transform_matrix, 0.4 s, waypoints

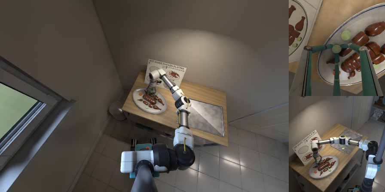R 676 -118 32, 0 0 -100, -93 37 0, 30, tips 0 -22 199, 18 10 200, -18 10 199. Base. Camera 65 -9 1036, 48 -2 -87, -4 -100 0
matrix: -0.371 -0.928 0.001 0.676 -0.928 0.371 0.003 -0.118 -0.003 0.000 -1.000 0.032; gripper: 0.030; thumb: 0.000 -0.022 0.199; index: 0.018 0.010 0.200; middle: -0.018 0.010 0.199
base: 0.000 0.000 0.000

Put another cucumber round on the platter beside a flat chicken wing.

matrix: -0.372 -0.928 0.004 0.676 -0.928 0.372 0.003 -0.118 -0.004 -0.002 -1.000 0.022; gripper: 0.015; thumb: 0.000 -0.017 0.198; index: 0.012 0.008 0.198; middle: -0.013 0.007 0.197
base: 0.000 0.000 -0.001
